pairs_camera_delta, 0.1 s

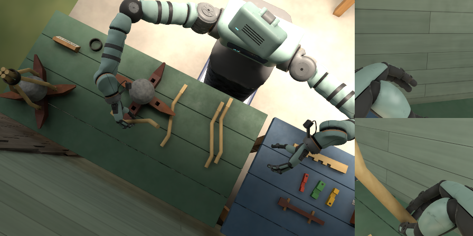R -185 14 1173, 57 38 73, -23 92 -31, 13, tips 13 25 104, 18 51 105, 3 52 105. L 330 133 983, -74 0 67, 26 -92 29, 58, tips 13 -4 105, 17 -75 105, 3 -75 105. Base. Camera 1370, -1 -17 -99

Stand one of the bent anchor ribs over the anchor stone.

R: position x=+3 y=-14 z=-15 rotation rx=-2.4 ry=+8.4 rz=+0.9 grip=-13 thumb thumb_x=+1 thumb_y=+10 thumb_z=-3 index index_x=+0 index_y=-7 index_z=-2 middle middle_x=+0 middle_y=-3 middle_z=-1 | L: position x=+0 y=+0 z=+0 grip=-1 thumb thumb_x=+0 thumb_y=+0 thumb_z=+0 middle middle_x=+0 middle_y=+0 middle_z=+0 | base forward=+0 left=+0 turn_left=+0.0
